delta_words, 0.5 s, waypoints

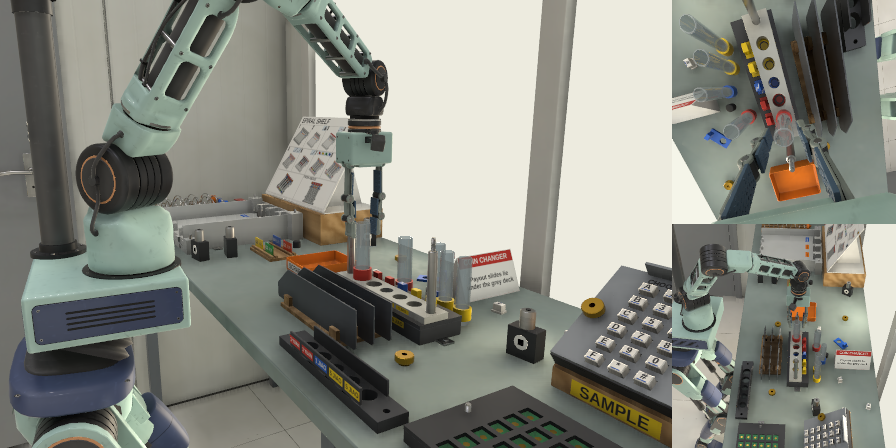R 54 225 1030, 0 100 0, -87 0 -50, 44. Base. Camera 383, 0 21 98, 100 0 0

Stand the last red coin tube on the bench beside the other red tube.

R right 0 close 17 B500500500
